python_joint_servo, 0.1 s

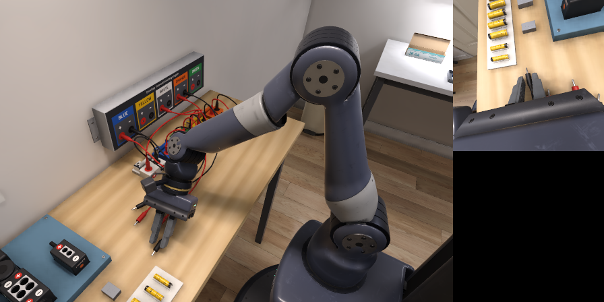R joints -14 32 99 48 55 65, 433 230 23, -8 61 -79, 99 14 1, 17. Torso joints 361. Base. Camera 146 486 625, 35 -67 -66, -86 -51 7
arm.servo_j([-0.238, 0.551, 1.731, 0.830, 0.965, 1.142])
arm.gripper.move(0.017)
torso.move(0.361)
base.move(0.000, 0.000, 0.000)

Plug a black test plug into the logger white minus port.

arm.servo_j([-0.237, 0.562, 1.734, 0.837, 0.955, 1.128])
